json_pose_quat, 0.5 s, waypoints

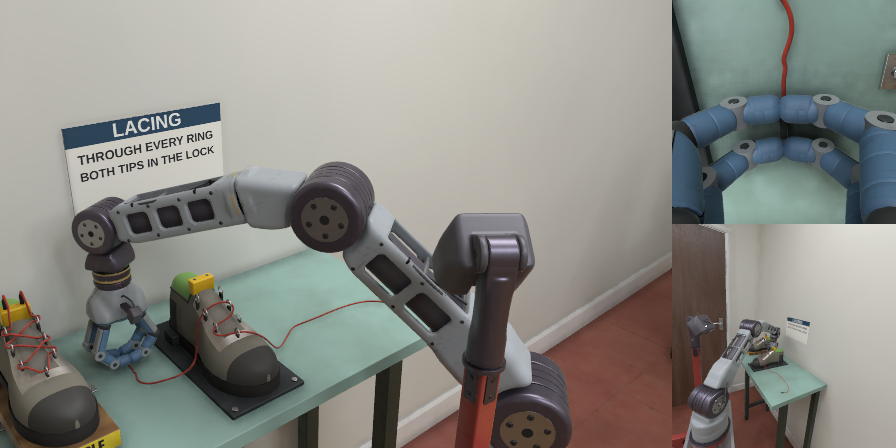R 791 473 0, -7 1 -100, -14 99 2, 0, tips 19 -8 128, 18 4 127, -18 6 131, -18 -7 131. Base. Camera -189 696 697, 76 -51 -41, -55 -84 2
{"arm": {"position": [0.791, 0.473, 0.000], "rotation": [0.033, 0.069, -0.997, -0.006], "gripper": 0.000, "thumb": [0.019, -0.008, 0.128], "index": [0.018, 0.004, 0.127], "middle": [-0.018, 0.006, 0.131], "ring": [-0.018, -0.007, 0.131]}, "base": [0.000, 0.000, 0.000]}

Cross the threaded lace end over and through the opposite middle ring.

{"arm": {"gripper": 0.025, "thumb": [0.019, -0.022, 0.130], "index": [0.018, 0.022, 0.130], "middle": [-0.018, 0.018, 0.130], "ring": [-0.018, -0.018, 0.130]}}
